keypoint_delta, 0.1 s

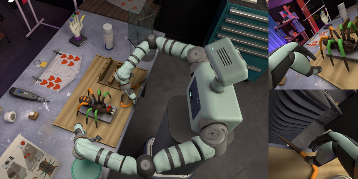R 39 1158 673, -1 100 -1, 58 -1 -82, 22, tips 13 22 104, 20 57 105, 5 57 106. L -222 1049 430, 6 92 39, 60 28 -75, 12, tips 13 -22 104, 13 -57 106, 6 -37 62. Base. Camera 2173, 4 83 55, 100 -5 0

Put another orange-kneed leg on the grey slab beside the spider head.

R500516499503501497497501505t500502500i500498500m500496499 L500500500502501497497499503t500500500i500500500m500500500 B500500500
